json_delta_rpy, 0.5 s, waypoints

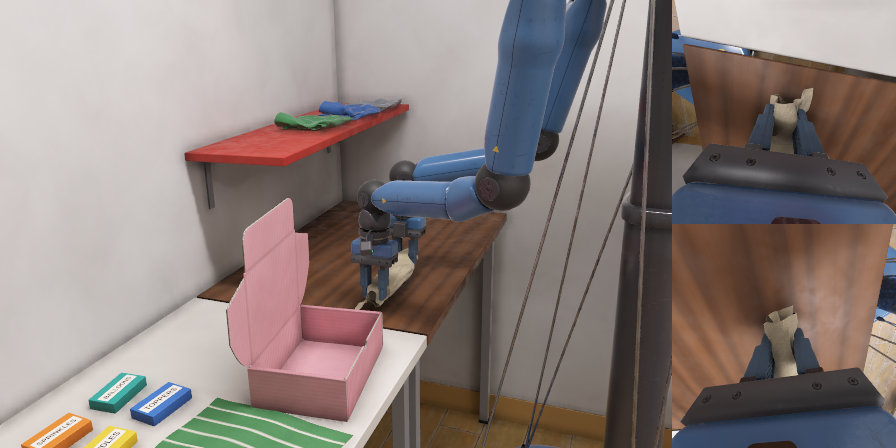R 448 -65 46, 0 1 -100, -100 -10 0, 29. L 428 145 47, 0 6 -100, 100 9 0, 29. Base. Camera -203 1314 642, 50 -81 -31, -86 -51 -5

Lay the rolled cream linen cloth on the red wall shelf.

{"right": {"position": {"x": 18.3, "y": 2.4, "z": 190.2}, "rotation": {"roll": 1.3, "pitch": -12.9, "yaw": -0.9}, "grip": 0.21}, "left": {"position": {"x": 18.6, "y": 2.2, "z": 188.9}, "rotation": {"roll": 1.3, "pitch": -12.4, "yaw": -0.4}, "grip": 0.20}, "base": {"forward": 0.0, "left": 0.1, "turn_left": 0.0}}
